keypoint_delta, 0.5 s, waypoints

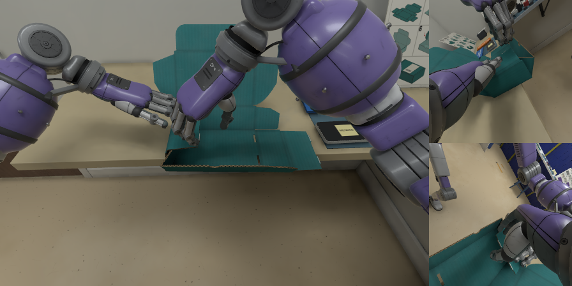R -10 268 281, 4 97 24, -89 14 -44, 48, tips 15 15 124, 21 78 126, 4 78 125, -12 79 122. L -155 332 351, 13 99 2, -99 13 -8, 29, tips 55 -104 74, 27 -144 96, 4 -152 104, -18 -145 97. Base. Head 0 47. Camera 1143, 0 73 68, 100 0 0

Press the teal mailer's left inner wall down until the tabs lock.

R474501456485478551506500514t500500500i500500500m500500500r500500500 L500503500500499500492502499t500500500i500500500m499506506r500501500 B500500500
